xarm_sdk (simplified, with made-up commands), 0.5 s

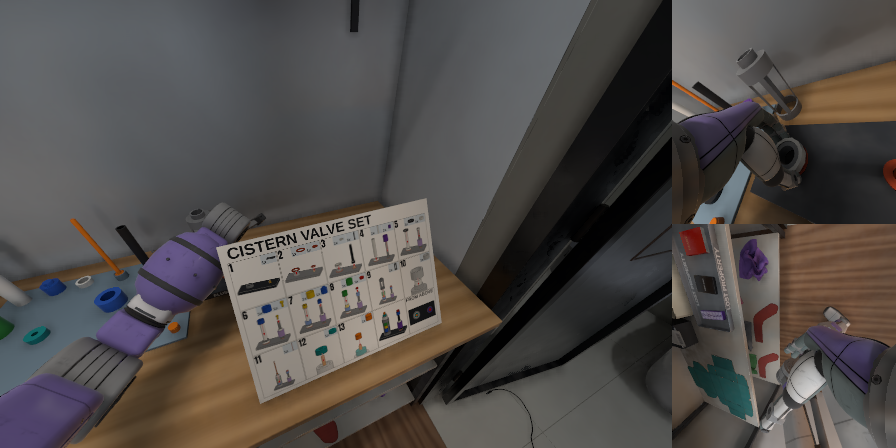R 140 -107 677, 11 99 -13, 17 -14 -97, 96, tips 15 -12 123, 21 106 124, 4 106 125, -13 107 122. L 547 379 863, -1 1 -100, -39 -92 0, 52, tips 15 -11 125, 24 -78 126, 6 -78 126, -10 -40 66. Base. Head 9 37. Camera 169 13 1336, 79 12 -61, 15 -99 0
right.set_servo_cartesian([139.9, -107.3, 676.6, -97.3, -10.7, -4.9])
right.set_gripper_position(850)
right.move_thumb(15.0, -12.0, 123.1)
right.move_index(21.1, 105.7, 124.2)
right.move_middle(4.0, 106.4, 125.3)
right.move_ring(-12.5, 106.7, 121.6)
left.set_servo_cartesian([546.5, 379.1, 863.1, -179.8, 0.5, -22.9])
left.set_gripper_position(461)
left.move_thumb(15.5, -10.8, 124.7)
left.move_index(23.6, -77.9, 125.6)
left.move_middle(5.9, -77.8, 125.9)
left.move_ring(-10.1, -40.3, 65.7)
base.move(0.0, 0.0, 0.0)
head.move(8.7, 37.4)

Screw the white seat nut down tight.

right.set_servo_cartesian([140.1, -107.2, 676.6, -97.3, -10.7, -4.9])
right.move_thumb(14.9, -12.0, 123.1)
right.move_index(21.1, 105.6, 124.3)
right.move_middle(3.9, 106.3, 125.3)
right.move_ring(-12.6, 106.7, 121.6)
left.set_servo_cartesian([546.7, 377.8, 862.6, -179.8, 0.7, -54.8])
left.set_gripper_position(294)
left.move_thumb(17.2, -43.7, 118.2)
left.move_index(22.3, -61.6, 123.1)
left.move_middle(5.8, -61.7, 121.2)
left.move_ring(-10.1, -40.4, 61.1)
base.move(0.1, 0.0, 0.0)
